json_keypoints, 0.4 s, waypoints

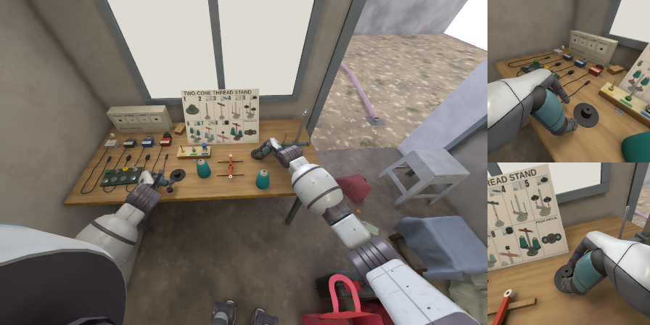R 776 61 34, 11 66 -75, 99 -16 0, 13, tips 22 34 153, 23 80 155, 9 55 81. L 493 469 55, 58 -16 -80, -27 -96 0, 26, tips 21 -26 153, 22 -90 155, 9 -55 92. Base. Camera 119 15 751, 61 13 -78, 20 -98 0
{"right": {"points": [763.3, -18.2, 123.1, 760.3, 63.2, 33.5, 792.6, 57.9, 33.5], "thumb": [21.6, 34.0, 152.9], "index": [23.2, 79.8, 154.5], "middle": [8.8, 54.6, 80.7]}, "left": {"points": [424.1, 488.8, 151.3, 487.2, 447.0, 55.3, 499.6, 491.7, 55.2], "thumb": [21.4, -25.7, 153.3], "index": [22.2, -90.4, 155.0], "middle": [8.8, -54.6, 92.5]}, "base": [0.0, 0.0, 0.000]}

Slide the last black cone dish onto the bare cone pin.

{"right": {"points": [718.7, -47.1, 197.5, 725.3, 33.0, 107.9, 744.9, 29.0, 108.0], "thumb": [22.4, 43.6, 150.7], "index": [24.6, 69.9, 152.1], "middle": [8.8, 55.6, 78.1]}, "left": {"points": [424.0, 488.7, 151.7, 487.1, 446.8, 55.7, 499.6, 491.8, 55.6], "thumb": [21.5, -25.8, 153.3], "index": [22.2, -90.3, 154.6], "middle": [8.8, -54.5, 92.1]}, "base": [0.1, 0.1, 0.000]}
